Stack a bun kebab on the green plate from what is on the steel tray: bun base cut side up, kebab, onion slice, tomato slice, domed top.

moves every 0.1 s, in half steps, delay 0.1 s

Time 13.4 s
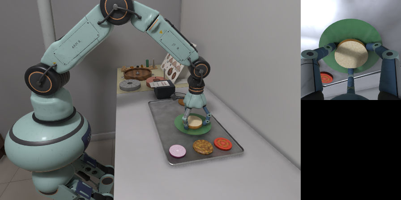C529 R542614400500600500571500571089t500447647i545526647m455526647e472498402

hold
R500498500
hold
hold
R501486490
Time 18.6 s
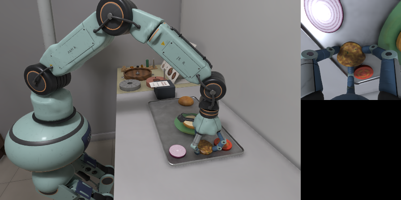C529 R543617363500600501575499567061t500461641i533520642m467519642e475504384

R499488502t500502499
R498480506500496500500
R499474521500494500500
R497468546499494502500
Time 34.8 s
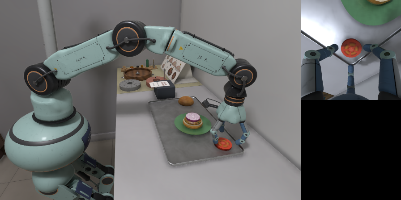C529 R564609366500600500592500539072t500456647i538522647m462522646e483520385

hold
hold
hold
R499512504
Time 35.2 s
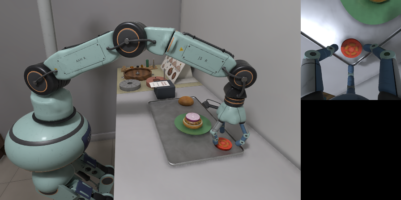C529 R564610366500600500593500538072t500456647i538522647m462522646e483520385

R496524505
R496526505
R499522502501500498500
R500516500
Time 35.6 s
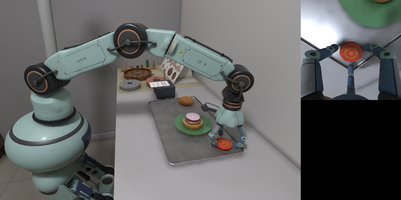C529 R564614367500600500593500538072t500456647i538522647m462522646e484521385

R500508500
hold
R500502500
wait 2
Rt500502500i498498500m503498500
Rt500506499i493496499m507496499
Rt500509498i489493497m511493497
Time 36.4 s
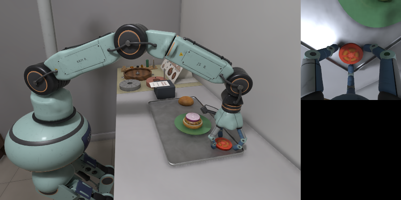C529 R564616367501600500593499538071t500456647i538522647m463522646e484522385

R500502500t500508498i489494497m510494497
hold
R500502500t500505498
hold
Ri494496498
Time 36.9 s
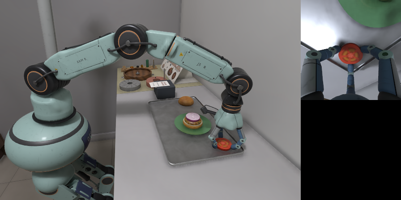C529 R563616367500600500593500538058t500462645i532518645m468518645e484522385

R500502500m507497498
hold
R500502500i494497498
hold
hold
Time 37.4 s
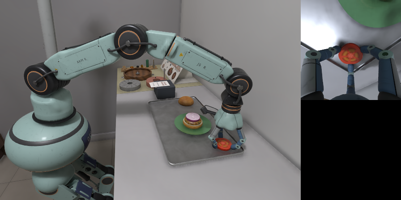C529 R563616367500600500593500538057t500463645i531518645m469518645e484522385

Ri494497498m506496498
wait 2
R502504501
Rm506497498
R500504500i494497498
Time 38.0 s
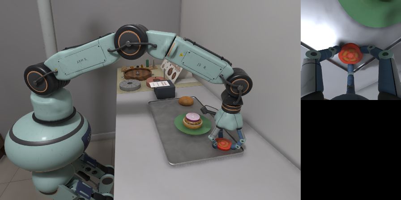C529 R564616367500600500593500538056t500463645i531518644m469517644e484522385

Rt500505498
hold
Rm506497498
Ri494497498
Rm506497498
hold
Ri494497498
hold
R500504500m506497498
hold
Ri494497498
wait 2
Rt500505498i493496497m507496497
Rt500506498
hold
Rt500506498i493496497m507496497
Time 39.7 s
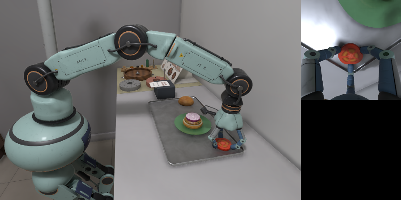C529 R563617367500600500593500538054t500464643i530517643m470517643e484522385

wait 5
R500504500t500505498
Rt500506497i493496496m508496496
hold
hold
hold
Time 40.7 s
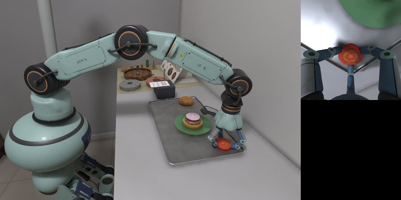C529 R563617367500600500593500538053t500465641i530517641m471516641e484522385

R502504501i492496497m507496497
Rt500506498
R500506500t500506497m507496496
Ri492496496
Rm508496496
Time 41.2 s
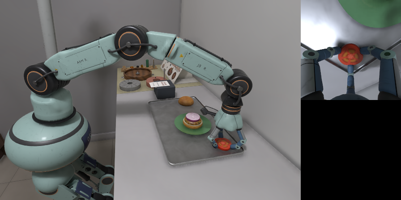C529 R563617367500600500593500538052t500465641i529517640m471516640e484523385

Rt500506497
hold
R502504501i492495496m508496496
Rt500506497
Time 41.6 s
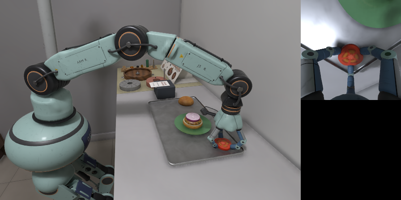C529 R563618367500600500593500538052t500465639i529517639m471516639e484523385

Rt500507497
R500504500i492496496m508496496
R500504500t500507497
R500504500
R500506500t500507497i492495496
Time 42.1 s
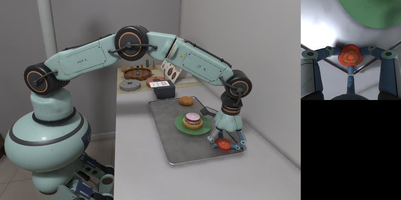C529 R564618367500600500593500538051t500466638i529517638m472516638e484523385

Ri492495496m508495496
Ri492495496
Ri492495496m508495496
Rt500507497
Ri491495496m508496496
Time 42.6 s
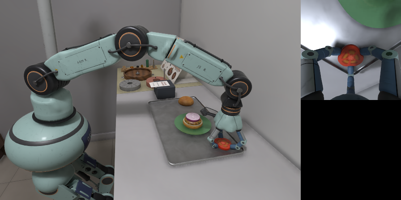C529 R563618367500600500593500538050t500466637i529516637m472516637e484523385

hold
R500504500i491495496m508495496
hold
Rt500507497
Ri492495495m509496495
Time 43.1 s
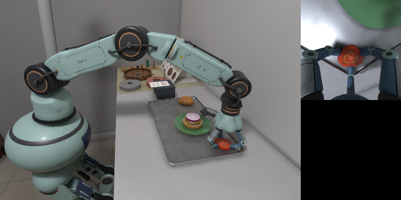C529 R563619367500600500593500538050t500466636i528516636m472516636e484523385

hold
Ri492496496m508496496
R502496501t500506498i493496497m507496497
R502492501t500505498i494497497m506496497
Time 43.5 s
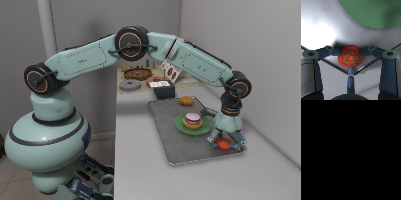C529 R563619367500600500593500538049t500467635i528516635m472516635e484523385

R499484502500504500500m506497497
R496476505500506500500m505497497
R485464518500510500500t500504498
R477456532500512500500i494497497
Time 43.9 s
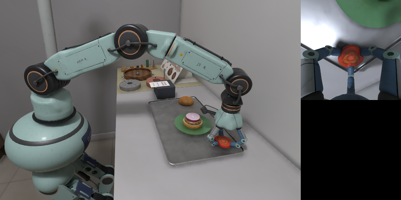C529 R563616368500600500593500536050t500467635i529517635m472517635e484521385

R467458548500512500500
R459466558500514500500
R455474565499514502500
R454480569501514503500i495496498
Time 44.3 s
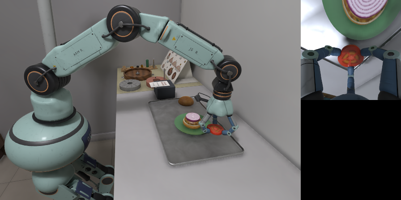C529 R557607377501600500596499527051t500466635i529517635m471517635e478507391

R454484569502512501500
R456488563500512500500m505497498
R461492554499514502500
R468496544501514503500
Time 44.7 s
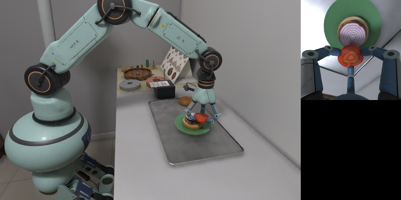C529 R547603392501600500599499517051t500466635i529517635m471517634e471496398

R479498531502510501500
R487498519500508500500
R493500508
hold
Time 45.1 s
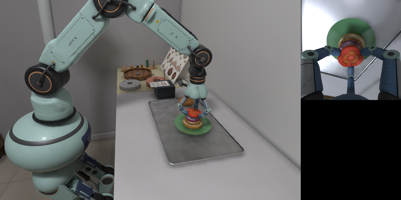C529 R542603399501600500600499508051t500466635i529517635m471517635e468492401

R502500501502500501500
hold
hold
hold
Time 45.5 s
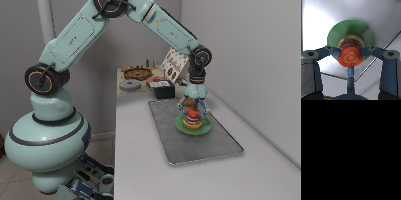C529 R542603400500600500600500508051t500466635i529517635m471517635e468493401

R500508500
R500514500
R500514500
R500512500
R500508500
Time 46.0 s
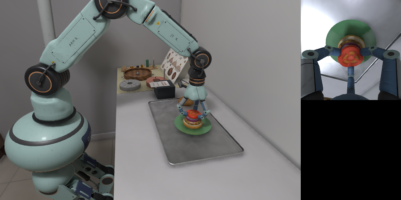C529 R542605400500600500600500508051t500466635i529517635m471517635e469494401

R500504500t500504499
Rt500502503i497499502m502499502
R500498500t500496509i504502508m496502508
R500492500t500491510i507504510m493504510
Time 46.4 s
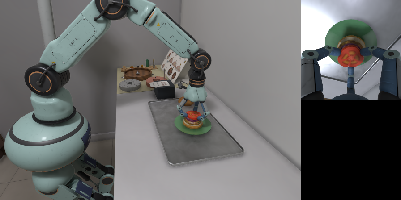C529 R542606400500600500600500508052t500466636i530517636m471517635e469494401

R500488500t500492508i508504509m492504510
R500486500
R500486500t500499501i502501502m498501502
R500492500
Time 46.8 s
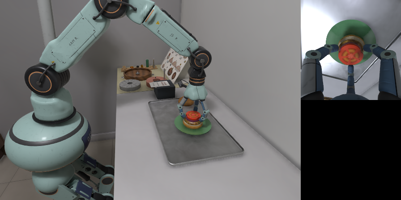C529 R542604400500600500600500508072t500457647i538522647m461522647e468493401

hold
Rt500499500
hold
R499498504t500493500i505503500m495503500
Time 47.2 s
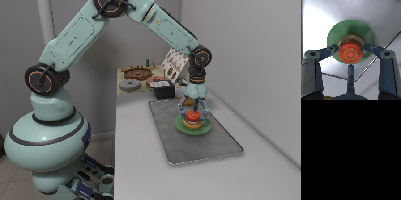C529 R542603400500600500600500508072t500457646i539522647m462522647e468493401

R501492517500502500500t500488500i510506500m490506500
R502488537500506500500t500489500
R502488562500512500500
R502494581499516502500
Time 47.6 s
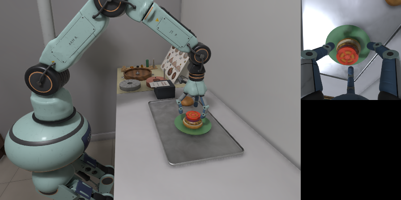C529 R542601405500600500600500505093t500445647i547527647m453527647e467492403

R505498592499516502500
R507502593500516500500
R505506592500516500500
R505508592501516498500
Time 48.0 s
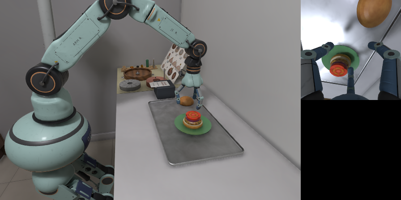C529 R543601425500600500600500492095t500444647i548528647m452527647e468494412

R505510592501516498500
R503512585502516501500
R502512575502516501500
R504514558500514500500
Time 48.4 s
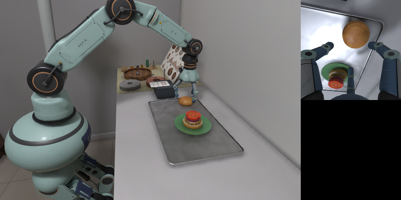C529 R544603444500600500598500480095t500444647i549528647m452527647e470499421

R504514539500512500500
R501512522500510500500
hold
R499502502
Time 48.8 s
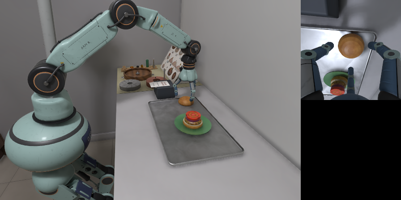C529 R545606452500600499596500472095t500444647i549528647m452527647e472503425

hold
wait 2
R501516503503500499500
R501532504
R501538503
